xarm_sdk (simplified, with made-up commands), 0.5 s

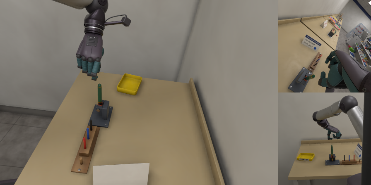R 574 106 215, 0 -4 -100, -19 -98 4, 19, tips 17 23 106, 17 70 108, 7 44 74, -10 40 66, -21 39 60. Camera 566 -447 582, 23 76 -61, 97 -20 12
arm.set_servo_cartesian([574.4, 106.4, 214.7, 177.8, -0.3, -11.2])
arm.set_gripper_position(166)
arm.move_thumb(16.9, 22.9, 106.4)
arm.move_index(16.9, 69.5, 107.6)
arm.move_middle(6.9, 43.7, 74.2)
arm.move_ring(-10.1, 40.0, 66.3)
arm.move_little(-20.9, 39.1, 59.8)

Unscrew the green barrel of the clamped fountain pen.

arm.set_servo_cartesian([581.5, 130.9, 141.2, 176.4, -0.3, -50.6])
arm.set_gripper_position(153)
arm.move_thumb(16.9, 23.9, 106.4)
arm.move_index(16.9, 68.5, 107.6)
arm.move_middle(5.9, 43.7, 74.2)
arm.move_ring(-10.0, 40.4, 66.5)
arm.move_little(-20.9, 39.0, 59.5)
